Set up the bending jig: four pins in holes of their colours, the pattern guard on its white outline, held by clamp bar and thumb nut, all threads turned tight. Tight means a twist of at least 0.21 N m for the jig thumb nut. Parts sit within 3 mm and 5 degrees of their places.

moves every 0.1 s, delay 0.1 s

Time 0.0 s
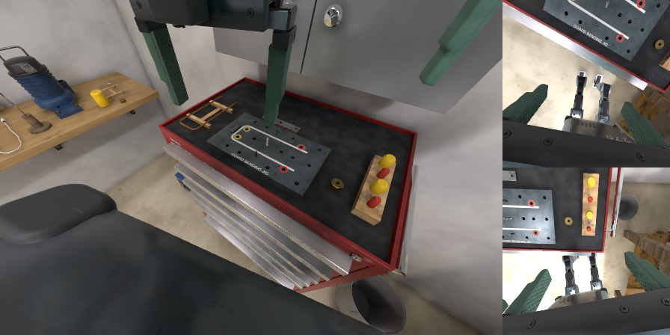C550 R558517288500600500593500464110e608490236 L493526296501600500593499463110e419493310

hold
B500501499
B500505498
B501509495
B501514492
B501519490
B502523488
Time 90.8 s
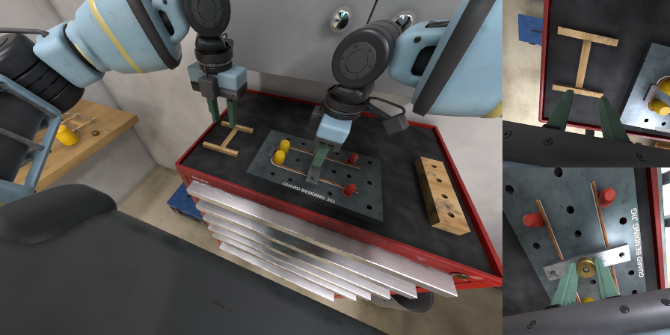C550 R541574318500600500455500411026e593507263 L485563342501600500591499459038e412528322

R500498500500500500511
hold
R500499499
hold
R500501500500497500500
R500501500500478500500e501502500
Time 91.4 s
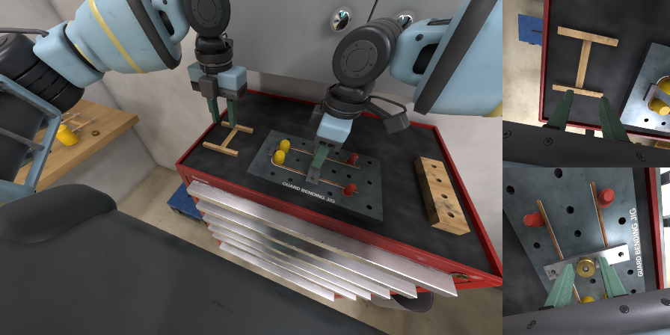C550 R541573318500600500454500411037e593507263 L485563342501600500591499459038e412528322

R500500500500459500500
R500500500500450500500
R501500500500448500500e504509502
R501501500500448500500
R500500500500448500500
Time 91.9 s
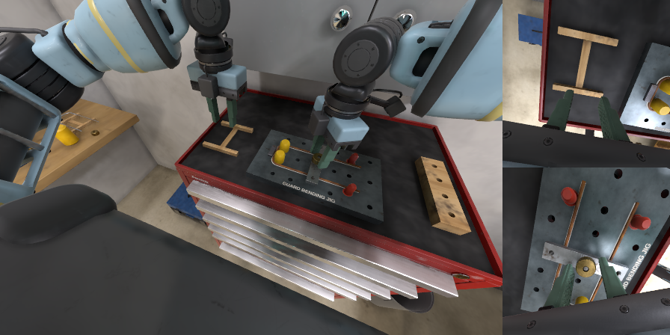C550 R541573318500600500523500403037e595511263 L485562341501600500591499459038e412528322

R500501500500447500500e502510503
R500500500500448500500
R500500500500448500500
R500500500500448500500e500507503
R500501500500448500500
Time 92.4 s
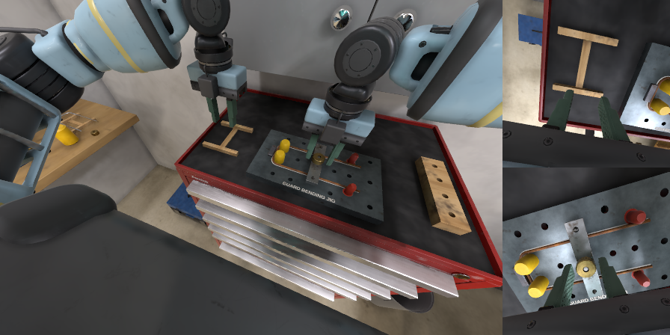C550 R541573318500600500594500465037e597516264 L485562341501600500591499459038e412528322

R500500500500448499500
R500500499500448500500e501505501
R500500500500447500500
R500500500500448500500
R500500500500448500500e500506502
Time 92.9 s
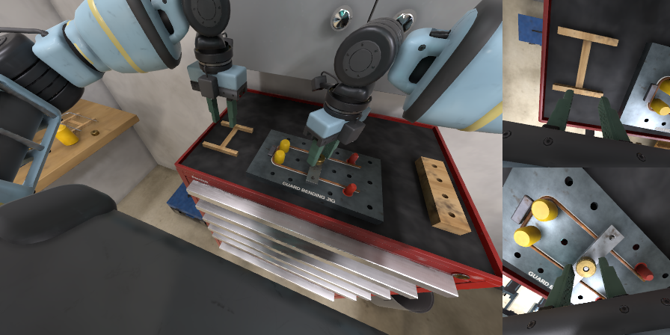C550 R541573318500600500581500559037e597520265 L485563341501600500591499459038e412528322

R500501500500448500500
R500500500500448500500
R500501500500448500500e501507501
R500500501501448500500
R500500500500448500500e500504501
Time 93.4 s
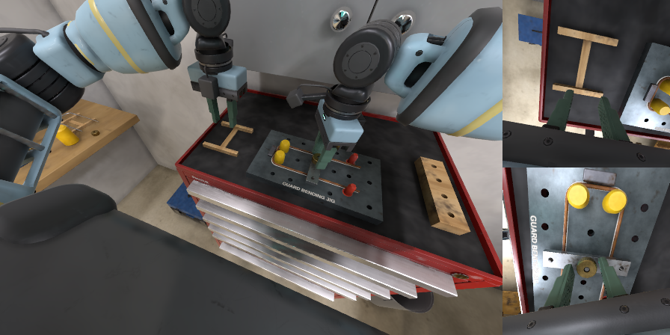C550 R541574318500600500496500600037e598524266 L485563342501600500591499459038e412528322

R500500499500447500500
R500500500500448500500
R500501500500452500500e500504501
R500500500500469500500
hold
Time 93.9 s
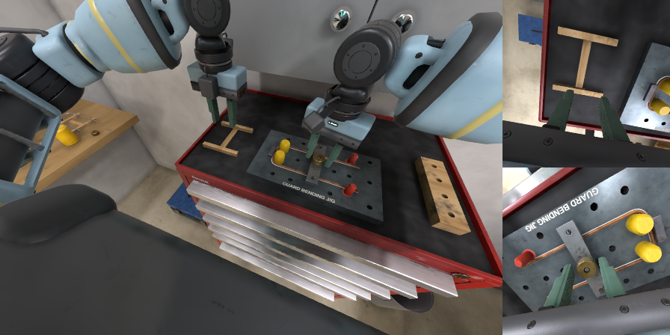C550 R541574318500600500416500554037e598527267 L485563341501600500591499459038e412528322

hold
R500500500500500500463
hold
hold
hold
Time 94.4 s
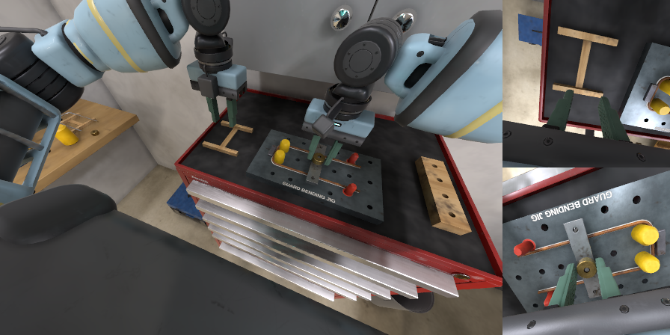C550 R540573318500600500411500545027e598526266 L485562341501600500591499459038e412528322

R500500500500504500500
R500500500500522500500
R500500500500541500500e501495498
R500500500500550500500
R501500500500552500500
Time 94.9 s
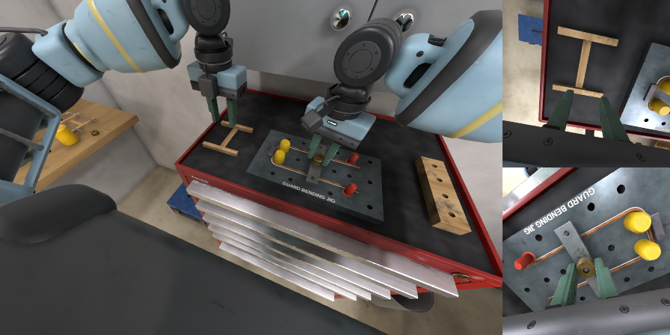C550 R540573318500600500429500571026e598526266 L485562341501600500591499459038e412528322

R501500500500553500500e500494499
R501500500500553500500
R501500499500552500500e499493500
R501500499500552500500
R501500499500552500500e499491498
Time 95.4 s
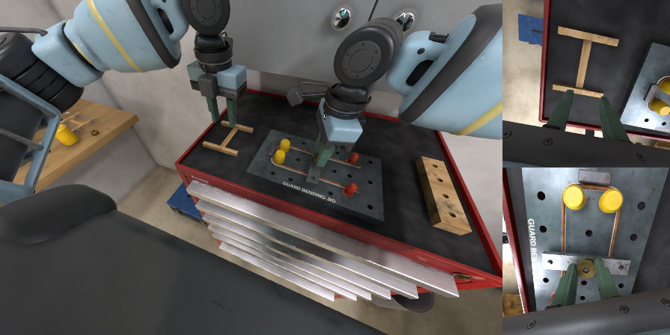C550 R540573318500600500520500598026e598523266 L485562341501600500591499459038e412528322

R501500499500552500500
R500500499499552500500
R500500499499552500500e498493499
R500500499500552500500
R500500499500552500500
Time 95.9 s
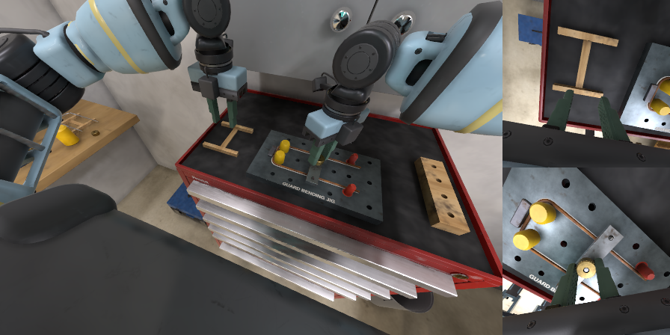C550 R540574318500600500592500538026e597519265 L485563342501600500591499459038e412528322

R500499499500553500500e499490497
R500499499500552500500
R500499499500552500500
R500499499500552501500e498491498
R500499499500552501500
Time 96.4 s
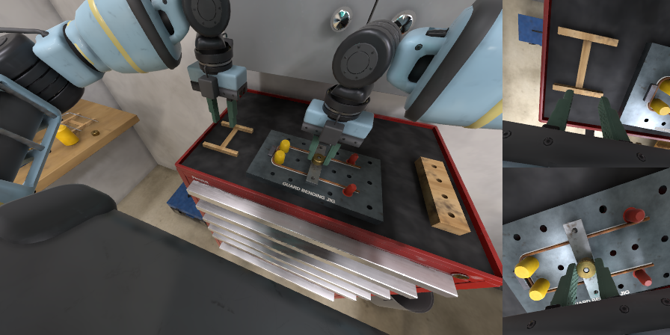C550 R541574318500600500583500444026e596516264 L485563342501600500591499459038e412528322

R500499499500552500500
R500499499500552500500e496489498
R500499499500553500500
R500499499500552500500
R500499500500548500500e495488497
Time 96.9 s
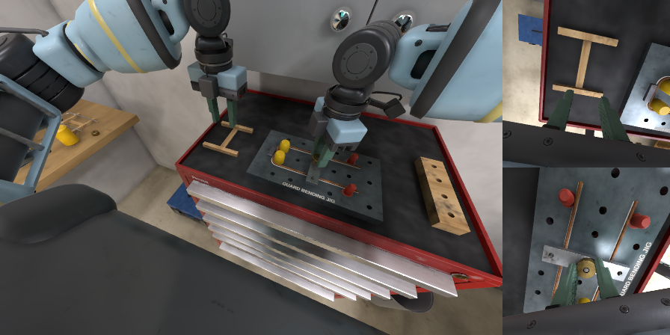C550 R541574318500600500500500400026e595510263 L485563342501600500591499459038e412528322

R500499500500531500500
hold
hold
R500499500500500500500
R500499500500500500511
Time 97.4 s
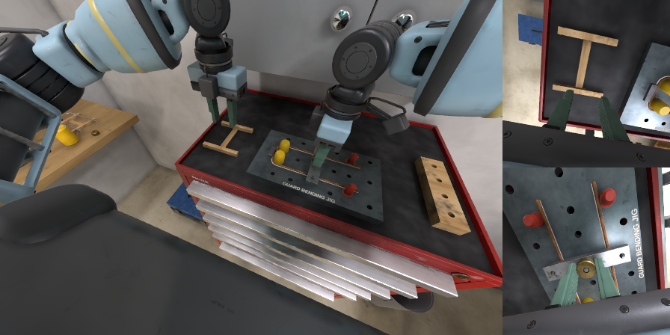C550 R541574318500600500455500411026e593507263 L485563341501600500591499459038e412528322

hold
hold
hold
R500500500500496500500
R500500500500479500500
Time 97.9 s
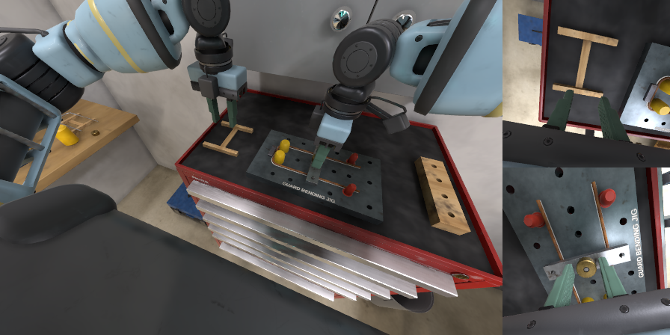C550 R541574318500600500455500411037e593507263 L485563342501600500591499459038e412528322

R500500500500460500500
R500501500500451500500e505511502
R500501500500450500500
R500500500500450500500e503509502
R500500500500450500500
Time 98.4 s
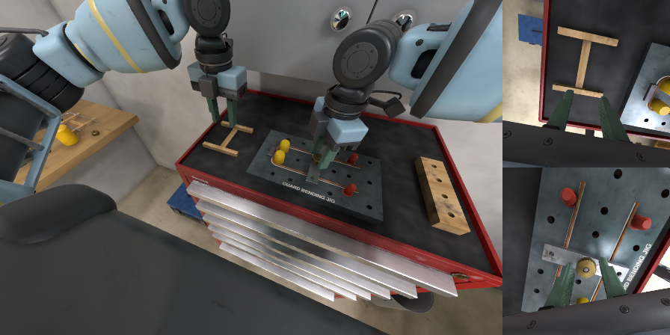C550 R541574318500600500522500402037e595512264 L485563342501600500591499459038e412528322

R500500500500449500500e502508502
R500500499500449500500
R500500500500450500500
R500501500500450500500e501507502
R500500500500449500500
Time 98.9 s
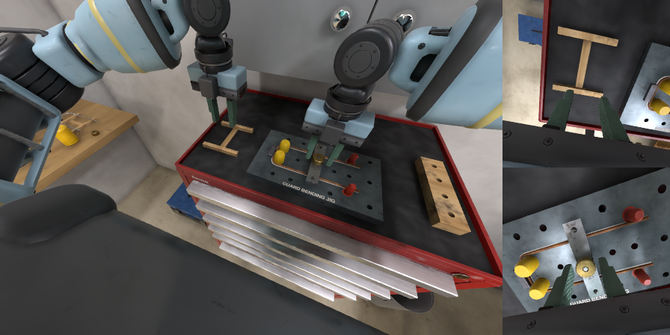C550 R541574318500600500592500461037e597517265 L485563341501600500591499459038e412528322

R500500500500449500500
R500501500500450500500e500506502
R500500500500450500500
R500500500500450500500
R500500500500449500500e501506501
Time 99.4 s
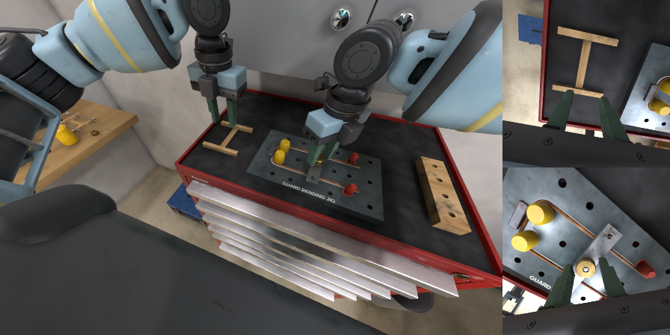C550 R541573318500600500585500552037e597520265 L485562341501600500591499459038e412528322

R500500500500449500500
R500500500501450500500e500504501
R500501500500450500500
R500500500500449500500
R500500500500449500500e500504501
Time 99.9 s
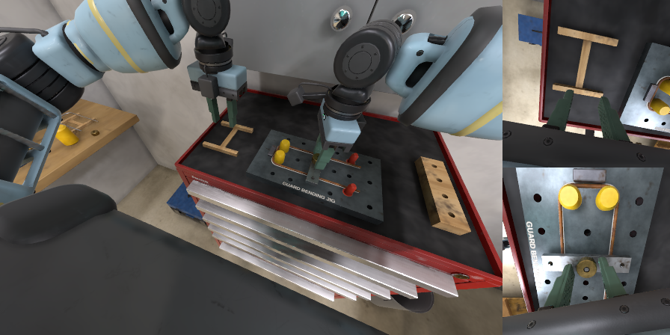C550 R541574318500600500507500600037e598524266 L485563341501600500591499459038e412528322

R500500500500453500500
R500500500501471500500
hold
R500500500500499500500
R500500500500500500463
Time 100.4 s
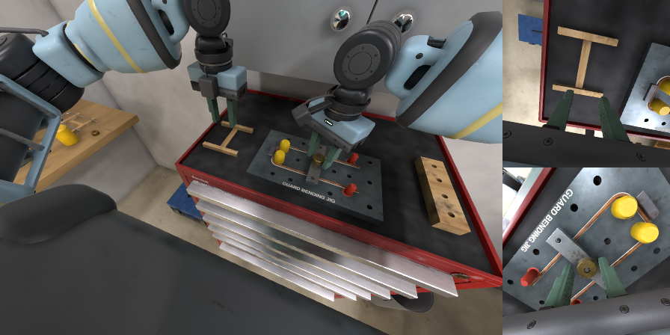C550 R541574318500600500445500584037e598526266 L485563341501600500591499459038e412528322

hold
hold
hold
R500500500499503500500
R500500500499521500500
